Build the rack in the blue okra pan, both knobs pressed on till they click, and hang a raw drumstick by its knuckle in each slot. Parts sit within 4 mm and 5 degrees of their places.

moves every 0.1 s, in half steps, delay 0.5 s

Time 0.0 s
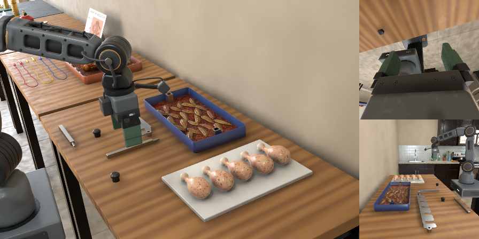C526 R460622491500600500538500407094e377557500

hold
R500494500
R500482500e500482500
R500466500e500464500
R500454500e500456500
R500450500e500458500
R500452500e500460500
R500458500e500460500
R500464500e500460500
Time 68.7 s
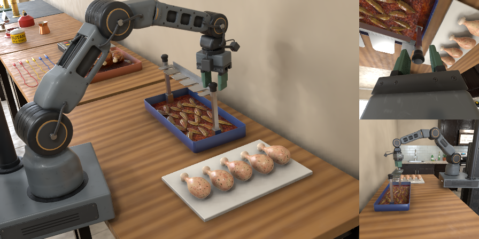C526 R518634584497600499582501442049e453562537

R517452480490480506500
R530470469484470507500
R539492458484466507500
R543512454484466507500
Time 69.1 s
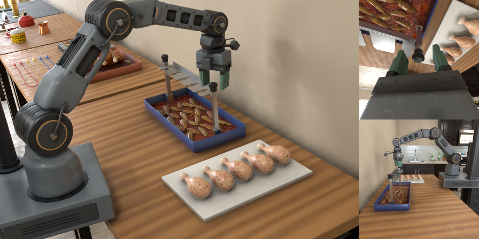C526 R518631584497600499582501442058e453562537

R546524453483466506500
R546532453481466505500
R545538452480466502500
R545542455481466501500
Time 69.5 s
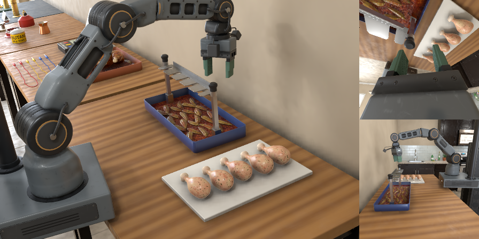C526 R523623579494599490590501457058e455564537

R544544456482466499500
R544548456482466499500
R543550458482466499500
R542552460481466496500
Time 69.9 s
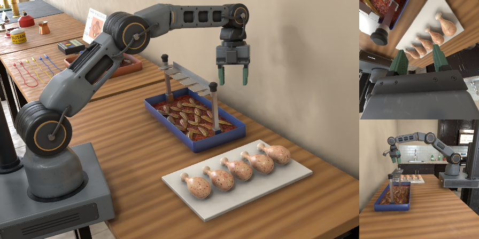C526 R532628568494597476598501481058e462572537

R541554462482466494500
R539554465482468494500
R537554468482470494500
R532552473487474495500
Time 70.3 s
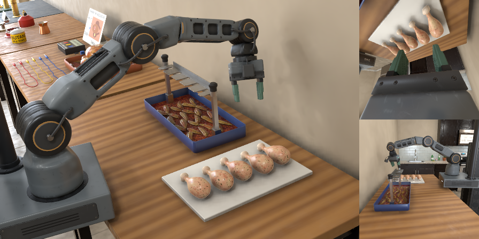C526 R542638558502593462600501507058e467579537

R525546477491480495500
R515532486495488497500
R506514494
hold
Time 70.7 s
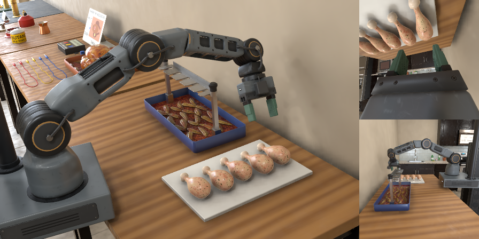C526 R551650550516586452595500532058e471584537

hold
hold
hold
hold
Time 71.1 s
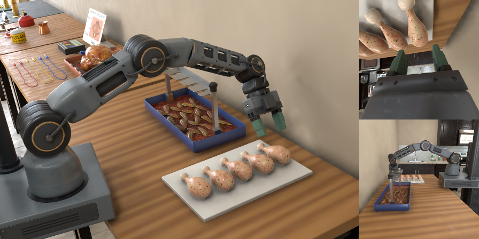C526 R556659546524583449590501544058e473588536

hold
R506516485500496500500
R514534469500494500500
R520552458500494500500
R521562461
R512560475
R505546491
